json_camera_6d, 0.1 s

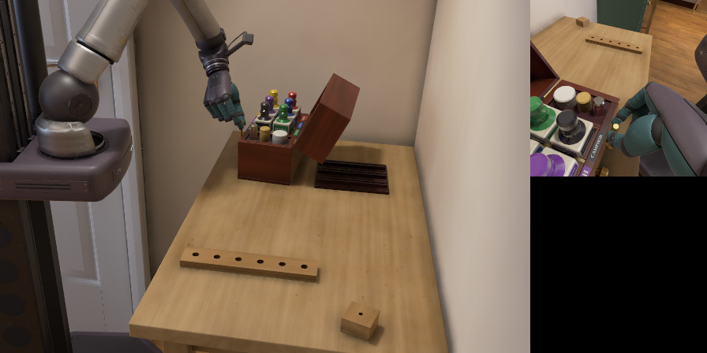R -62 -134 1464, 44 84 31, -23 44 -87, 2, tips 16 34 124, 16 57 126, 6 44 66, -10 42 59, -21 41 53. Base. Camera 667, 3 -89 -45
{"arm": {"position": [-0.062, -0.134, 1.464], "rotation": [0.869, -0.310, -0.385, -0.227, 0.441, -0.868], "gripper": 0.002, "thumb": [0.016, 0.034, 0.124], "index": [0.016, 0.057, 0.126], "middle": [0.006, 0.044, 0.066], "ring": [-0.010, 0.042, 0.059], "little": [-0.021, 0.041, 0.053]}, "base": [0.000, 0.000, 0.000]}

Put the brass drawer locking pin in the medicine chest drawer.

{"arm": {"position": [-0.062, -0.133, 1.464], "rotation": [0.870, -0.309, -0.384, -0.226, 0.442, -0.868], "gripper": 0.000, "thumb": [0.016, 0.040, 0.123], "index": [0.017, 0.051, 0.124], "middle": [0.006, 0.044, 0.066], "ring": [-0.010, 0.042, 0.059], "little": [-0.021, 0.041, 0.053]}, "base": [0.000, 0.000, 0.000]}
